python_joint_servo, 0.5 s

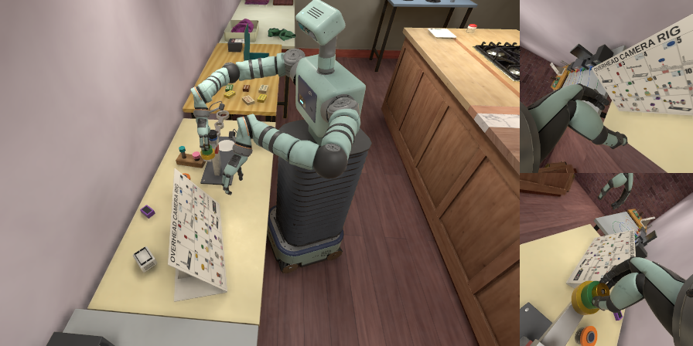R joints 80 35 -59 83 107 -73 9, 532 14 1037, 0 -1 -100, 33 95 -1, 22, tips 13 22 105, 18 56 106, 3 56 106. L joints 83 76 -71 120 102 -119 139, 476 298 1070, -5 5 -100, -77 -64 1, 59, tips 13 -3 105, 18 -75 105, 3 -75 106. Torso joints 289. Base. Camera 571 947 1762, -20 -68 -70, -96 29 -1
right.servo_j([1.388, 0.615, -1.034, 1.441, 1.874, -1.282, 0.153])
right.gripper.move(0.022)
right.move_thumb(0.013, 0.022, 0.105)
right.move_index(0.018, 0.056, 0.106)
right.move_middle(0.003, 0.056, 0.106)
left.servo_j([1.444, 1.331, -1.238, 2.088, 1.787, -2.073, 2.424])
left.gripper.move(0.059)
left.move_thumb(0.013, -0.003, 0.105)
left.move_index(0.018, -0.075, 0.105)
left.move_middle(0.003, -0.075, 0.106)
torso.move(0.289)
base.move(0.000, 0.000, 0.000)

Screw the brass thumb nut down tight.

right.servo_j([1.550, 0.588, -1.277, 1.657, 1.418, -1.588, 1.735])
right.gripper.move(0.006)
right.move_thumb(0.013, 0.030, 0.103)
right.move_index(0.018, 0.051, 0.104)
right.move_middle(0.003, 0.052, 0.105)
left.servo_j([1.440, 1.328, -1.240, 2.087, 1.782, -2.071, 2.425])
left.gripper.move(0.060)
torso.move(0.290)
base.move(0.000, 0.000, -0.001)
